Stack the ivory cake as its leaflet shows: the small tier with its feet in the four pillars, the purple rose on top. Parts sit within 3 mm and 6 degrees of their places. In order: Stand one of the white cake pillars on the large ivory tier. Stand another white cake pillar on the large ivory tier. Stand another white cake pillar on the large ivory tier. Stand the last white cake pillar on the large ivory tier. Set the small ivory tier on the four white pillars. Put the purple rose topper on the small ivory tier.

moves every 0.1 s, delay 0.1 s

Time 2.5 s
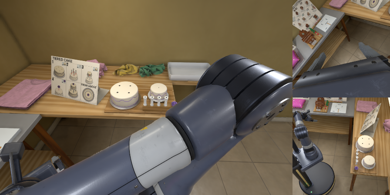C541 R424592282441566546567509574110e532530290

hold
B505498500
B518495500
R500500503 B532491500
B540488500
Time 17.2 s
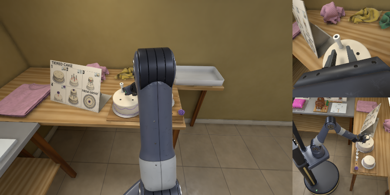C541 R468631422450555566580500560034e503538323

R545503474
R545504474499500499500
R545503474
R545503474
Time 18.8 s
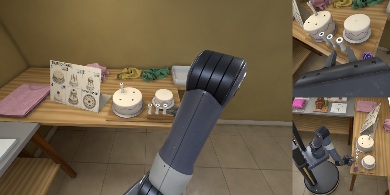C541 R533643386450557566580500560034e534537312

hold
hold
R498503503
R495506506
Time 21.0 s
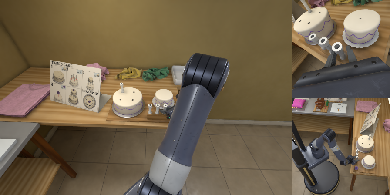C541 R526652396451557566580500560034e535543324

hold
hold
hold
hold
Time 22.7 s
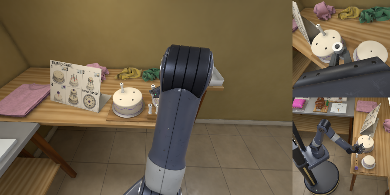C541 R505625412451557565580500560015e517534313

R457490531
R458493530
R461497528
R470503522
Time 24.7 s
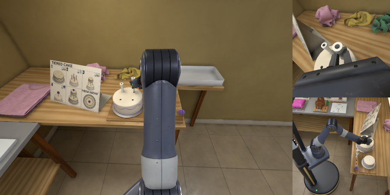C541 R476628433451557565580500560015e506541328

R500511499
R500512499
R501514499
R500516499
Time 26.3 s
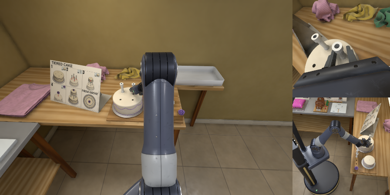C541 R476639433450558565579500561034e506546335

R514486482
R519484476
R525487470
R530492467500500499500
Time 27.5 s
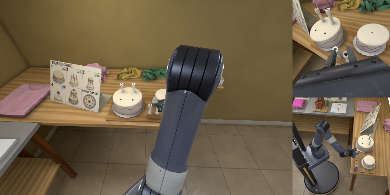C541 R514636392451559565580500561034e521533310

R519517485
R506518498
R499512504
hold
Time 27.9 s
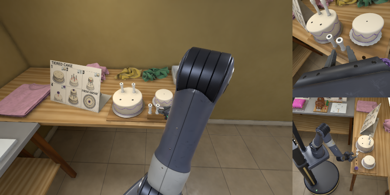C541 R521643387451559564580500561034e527535312

R499501501
hold
R500500500
hold
hold
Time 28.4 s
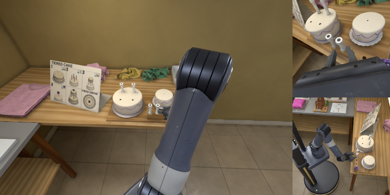C541 R521644387451559564580500561034e528536313

hold
hold
hold
R499500500
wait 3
R496504504
R493508509
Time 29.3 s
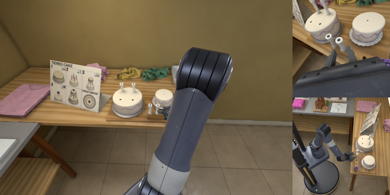C541 R520644388451559564580500561034e528536313

R490512513
R488513515
R489512514
R491509511
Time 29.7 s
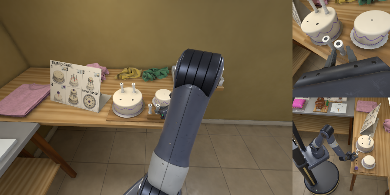C541 R516649393451559564579500561034e528539320

R495505506
hold
hold
R500499499
hold
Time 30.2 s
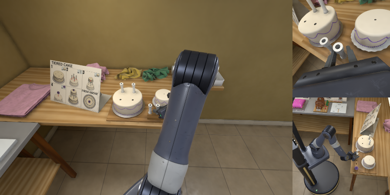C541 R514651396451559564580500561034e527541323

hold
R500500499500500500475
hold
R500499500
R500499500
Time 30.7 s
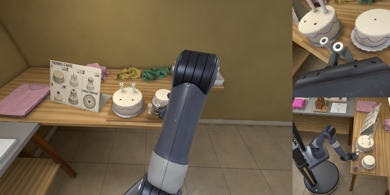C541 R514651396451559564580500561018e527541323

hold
hold
R500496500500500500493
R500490500
R500481499
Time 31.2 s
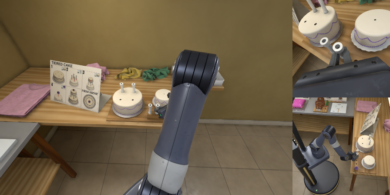C541 R514651396451559564580500561015e527541323

R500471499
R499463500
R498459500
R491459502
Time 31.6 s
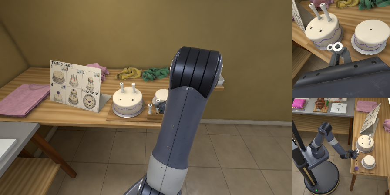C541 R515639396451559564580500560015e523535314

R482461505
R470469508
R460479511500500500500
R454489514
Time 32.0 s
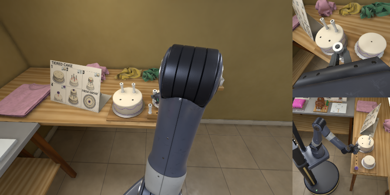C541 R507623398451559564580500560015e516530303

R451495514
R451497514
R451497514
R452498514
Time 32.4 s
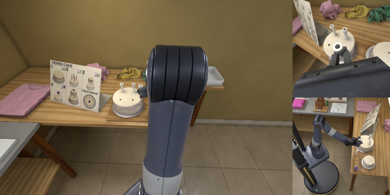C541 R487620404451560564580500560015e510530303

R452498514
R453500513
R458504512
R467508509
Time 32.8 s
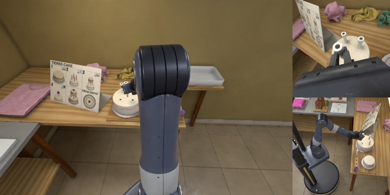C541 R466620411452560564580500560015e503531308

R479513506
R490512503
R497506501
R500502499
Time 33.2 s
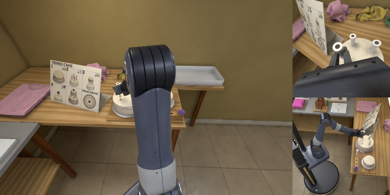C541 R456624414451560564580500560015e499534314

hold
hold
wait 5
R501503500
R501508500
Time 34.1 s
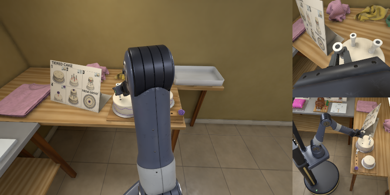C541 R455625414451559564580500560015e499534314

R501510500
R501510500
R501510500
R501511499
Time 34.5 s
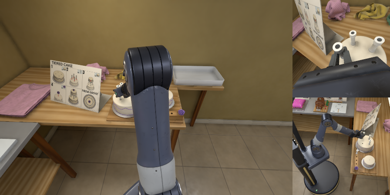C541 R456629414451560564580500561015e498535317

R500514499
R500516500
R500515500
R501512499
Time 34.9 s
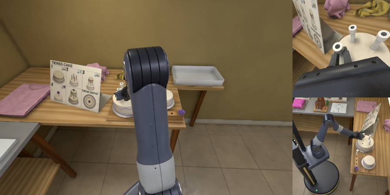C541 R456635414451560564580500560015e497537321

R501507499
hold
hold
R500500500500501500519
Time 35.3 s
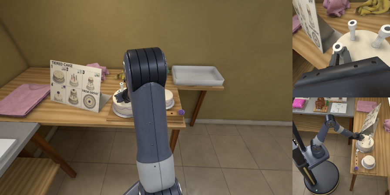C541 R456638414451559564580500561015e497539323

hold
hold
hold
R501499499
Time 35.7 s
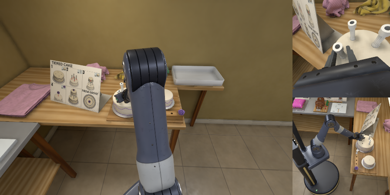C541 R456638414452559565580500560034e497539323

R504495495
R508491490
R513486484
R519484479
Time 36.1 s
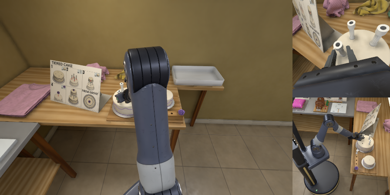C541 R458636411452559565580500560034e498537320

R528486476
R535492476
R542499478499499499500
R546505479
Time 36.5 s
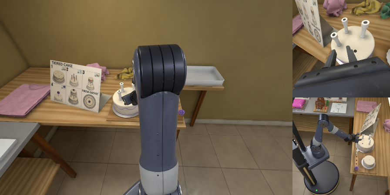C541 R471631401452559565580500560034e504532310

R549509480
R549509480
R549509480
R547509481
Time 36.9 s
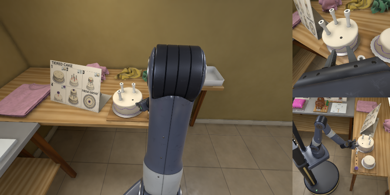C541 R491634392452560564580500560034e511531306

R544512485499500499500
R539515490
R524517499
R508516506
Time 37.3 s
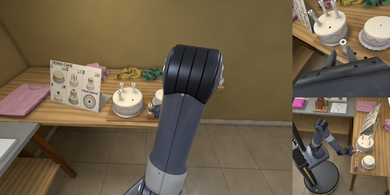C541 R509640386452560563580500561034e519532307

R499511507
hold
hold
R500500500
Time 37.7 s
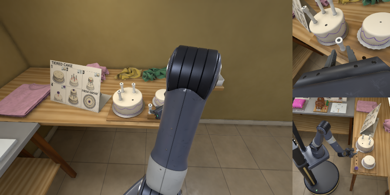C541 R509643388452561563580500561034e522534312

hold
hold
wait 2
R497503504
R493508509
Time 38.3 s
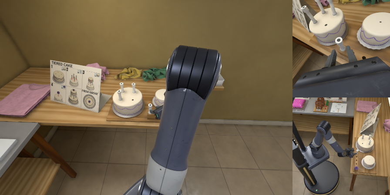C541 R509644388452561563580500560034e522534313

R490512513
R489514514
R489513513
R492510510
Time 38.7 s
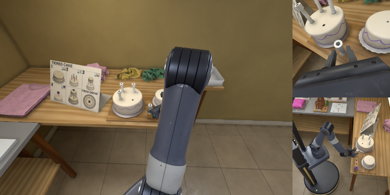C541 R505649394452561563580500561034e521537319

R495505505
hold
R500499500
hold
R500499500500500500475
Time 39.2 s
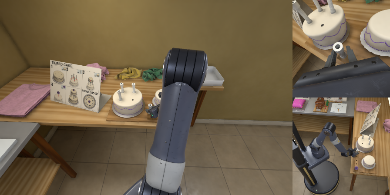C541 R503651396452561563580500561034e521539323

hold
hold
hold
hold
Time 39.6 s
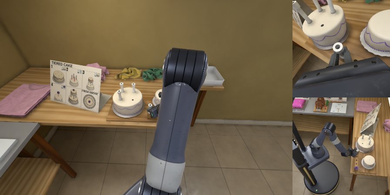C541 R503651396452561563580500561016e521539323

hold
R500499499500500500493
R500494499
R500486500
R500476500
